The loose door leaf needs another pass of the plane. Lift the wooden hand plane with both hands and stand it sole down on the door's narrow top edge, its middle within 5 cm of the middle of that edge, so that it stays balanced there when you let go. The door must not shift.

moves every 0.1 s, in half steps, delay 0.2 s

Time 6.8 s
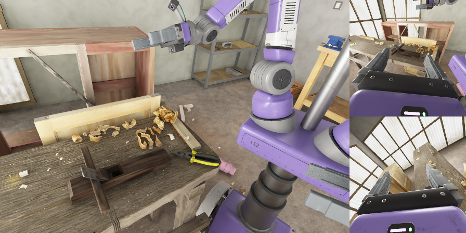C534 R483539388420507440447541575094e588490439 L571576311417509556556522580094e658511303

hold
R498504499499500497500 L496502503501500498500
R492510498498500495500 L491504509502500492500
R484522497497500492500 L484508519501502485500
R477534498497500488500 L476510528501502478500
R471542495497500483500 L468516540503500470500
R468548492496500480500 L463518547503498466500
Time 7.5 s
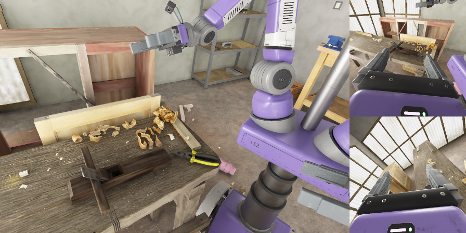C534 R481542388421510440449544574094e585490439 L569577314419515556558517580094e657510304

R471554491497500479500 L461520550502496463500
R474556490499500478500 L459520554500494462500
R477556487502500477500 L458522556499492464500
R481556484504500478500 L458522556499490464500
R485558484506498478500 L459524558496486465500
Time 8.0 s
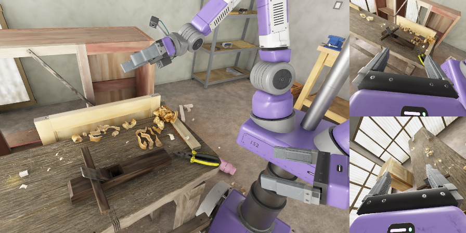C534 R473556386424523439458554573094e573492437 L559582327425539554558497582094e651504311

R490558484508498479500 L459524560494484466500
R493560486511498481500 L458526562492480470500
R498560486513498482500 L458528562493476472500
R500562487515498483500 L458530562492474474500
R501564487517496483500 L456532561491472476500
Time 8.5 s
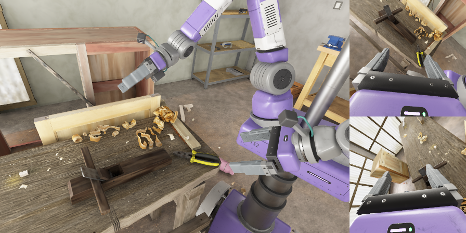C534 R470571382431541441468556576094e563495434 L547588343433562542542485590094e642500319

R503564488519494487500 L455534563490470480500
R505566489521494488500 L455538563488470483500e433528506
R504566486522494491500 L456540561488468488500
R501568487523492493500 L457540555490466493500
R501570489524492496500 L455542558488466497500
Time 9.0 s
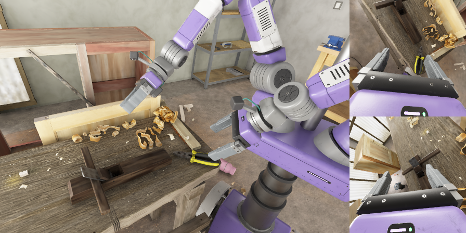C534 R471588379440560447472546584094e554499430 L536598360439577519514488598094e625502328

R498570490523492498500 L455546558488466501500
R495570487524490500500 L456550557489466504500
R492572483523488502500 L456554550490466506500
R488574479524488505500 L457556548489466510500
R486576478523488507500 L457558548490468513500
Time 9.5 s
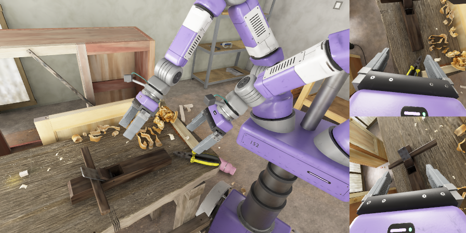C534 R470607375445571456465528589094e544505421 L524610375438578492483497599094e603514339

R484572473521486508500 L459560545491470514500
R482570472521488508500 L460560539491472515500
R484562473516490508500 L466554535493476514500
R488550474514490507500e490542427 L472544527494482513500
R491538481511492505500e496534438 L479532517495488511500
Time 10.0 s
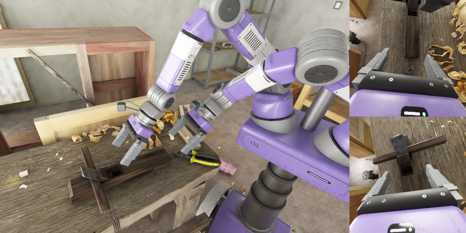C534 R466627368446576465453508588094e534516402 L513626387435569468456501590094e587532362

R494526484507494503500e500526453 L485522513498492508500e489540524
R494514493 L492514507500496504500e492526507
R497506496 L496506503499498502500
hold
hold
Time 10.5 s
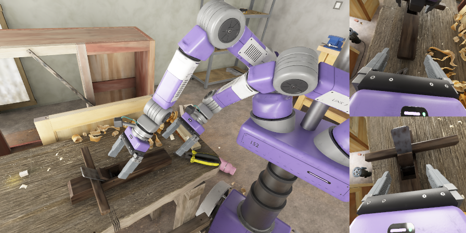C534 R464634364445577467448500586094e533524388 L508633391434563460448500586094e582545372

L501502498
R496506498 L497506496
R493514497 L494512495
R488524492 L486524491
R484532488 L483534490
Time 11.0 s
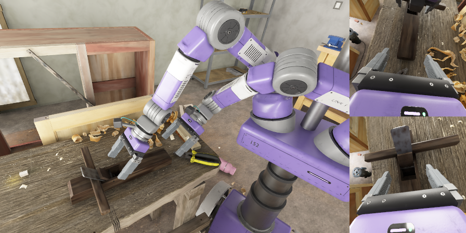C534 R463635364445577467449500586094e532524388 L508633391433563460448500586094e582546372

R482536487 L481538489
R483536490 L483536490
R486532493 L485530491
R488524492500500500460 L488524492500502500460
R492516494500500500460 L494516495500502500460
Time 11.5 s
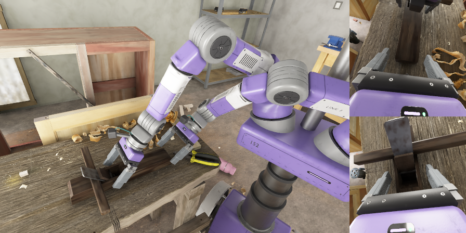C534 R459644361445577467449500586094e529533385 L504642388434563460448500586094e581553372

R495510497499500502460 L495508497500500500460
R498504499499500502460 L498504499
R498500499500500500460
R500500500500500500460 L500500500500500500460
R500500500500500500490 L500500500500500500460
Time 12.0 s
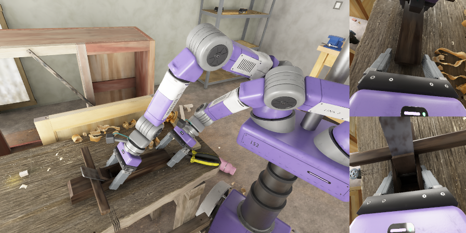C534 R458647360445576467449500586066e527537383 L502645387434563460449500586074e580557372

R500500500500500500490 L500500500500500500490
R500500500500500500490 L500500500500500500490
L500500500500500500490
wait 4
R499490502 L500490500
R499478502 L499480502
R497458505500502500500 L498460504499502502500
R495440511499504502500 L498446508
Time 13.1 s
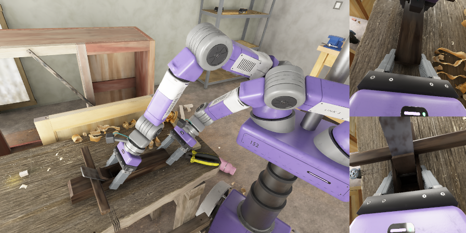C534 R457646360446577467449500586066e527536384 L502643387434564460449500586062e580555371

R490428526499506502500 L495432515499506502500
R484420543499512502500 L493428525499510502500
R477422564499516502500 L488428539499516502500
R472430579499520502500 L487436547499520502500
R468442591500524500500 L483448554500522500500
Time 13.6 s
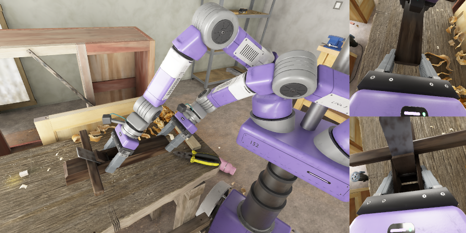C534 R454629369443577471455500590066e531523394 L500627392431563465455500589062e583544370

R466454597499524502500 L480458557500524500500
R466464601499526502500 L477468558500526500500
R465470603499526502500 L477474558500526500500
R465476603499528502500 L474480556501528503500
R464482605499528502500 L472486555501528503500
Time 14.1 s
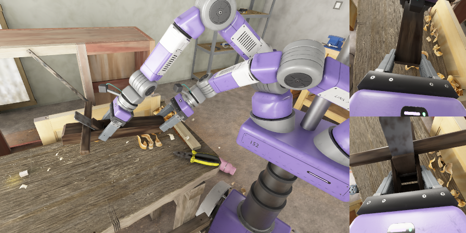C534 R446619392438577483474500597066e531518407 L496617405425563479474501597062e584541371

R467488604499528502500 L469492556502528501500
R466490606499528502500 L468496558501528503500
R470496601499526502500 L469500556501526503500
R473498596499526502500 L469502552502524501500
R475502586500524500500 L470504545501522503500
